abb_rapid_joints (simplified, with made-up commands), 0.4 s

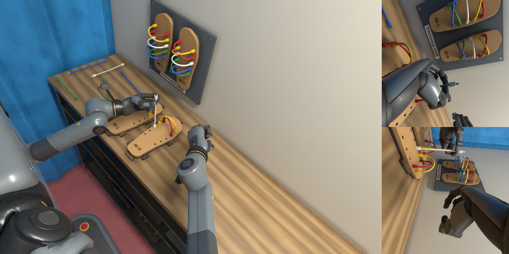R joints 44 78 -65 112 -47 -13 70, 623 -141 137, 87 -2 -50, 20 93 31, 8, tips 17 29 108, 25 64 109, 6 44 75, -13 40 67. L joints -11 3 -24 127 -1 -28 115, 556 73 170, 57 -79 23, -80 -46 38, 0, tips 18 -35 107, 24 -52 109, 6 -44 69, -13 -40 61. Torso joints 617. Base. Camera 166 -424 779, 51 42 -75, 75 -65 15
T_ROB_R: MoveAbsJ [44.1,77.7,-65.4,111.6,-46.8,-13.1,70.2], v10, fine, tool0;
T_ROB_R: g_MoveTo 8.4;
T_ROB_R: Set_thumb [17.2,28.8,107.8];
T_ROB_R: Set_index [25.5,63.6,108.8];
T_ROB_R: Set_middle [5.6,43.7,75.0];
T_ROB_R: Set_ring [-13.1,40.2,66.8];
T_ROB_L: MoveAbsJ [-11.4,2.6,-24.2,126.9,-0.8,-28.3,115.0], v10, fine, tool0;
T_ROB_L: g_MoveTo 0.0;
T_ROB_L: Set_thumb [18.2,-35.2,107.4];
T_ROB_L: Set_index [24.3,-51.7,108.9];
T_ROB_L: Set_middle [5.6,-44.3,69.0];
T_ROB_L: Set_ring [-13.2,-40.2,60.9];
Set_torso [617.0];
Set_base [0.0,0.0,0.0];

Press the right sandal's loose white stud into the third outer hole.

T_ROB_R: MoveAbsJ [44.0,77.6,-65.3,111.5,-46.9,-13.0,70.2], v10, fine, tool0;
T_ROB_R: g_MoveTo 8.8;
T_ROB_R: Set_thumb [17.0,28.0,108.1];
T_ROB_R: Set_index [25.6,63.6,108.8];
T_ROB_R: Set_middle [5.6,43.7,74.9];
T_ROB_R: Set_ring [-13.1,40.2,66.9];
T_ROB_L: MoveAbsJ [-7.8,10.5,-28.4,125.4,-11.6,-29.0,117.9], v80, fine, tool0;
T_ROB_L: g_MoveTo 0.4;
T_ROB_L: Set_thumb [23.1,-63.1,88.4];
T_ROB_L: Set_index [22.3,-25.8,85.1];
T_ROB_L: Set_middle [5.6,-44.3,64.1];
T_ROB_L: Set_ring [-13.2,-40.7,57.9];
Set_base [-0.1,0.0,0.0];
